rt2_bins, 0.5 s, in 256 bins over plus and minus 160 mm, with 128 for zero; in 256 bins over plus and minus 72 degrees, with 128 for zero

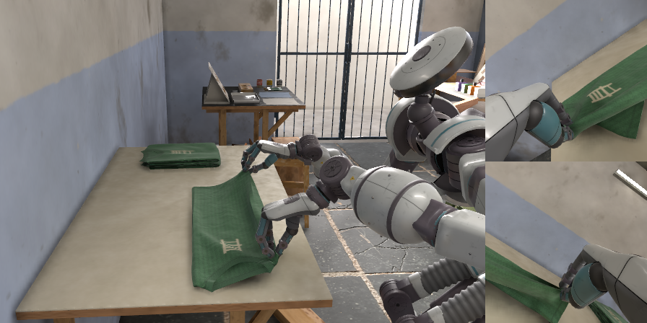R 698 -279 90, 72 9 -69, 68 8 73, 0, tips 20 46 153, 30 64 155, 6 65 154. L 617 327 85, 19 2 -98, -97 -12 -20, 0, tips 21 -43 154, 30 -62 155, 6 -63 154. Base. Camera 654 1377 658, 4 -95 -31, -100 -4 1

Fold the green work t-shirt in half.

0 112 126 117 127 134 128 255 128 128 128 128 128 128 128 128 128 114 126 118 127 133 128 254 128 128 128 128 128 128 128 128 128 128 128 128
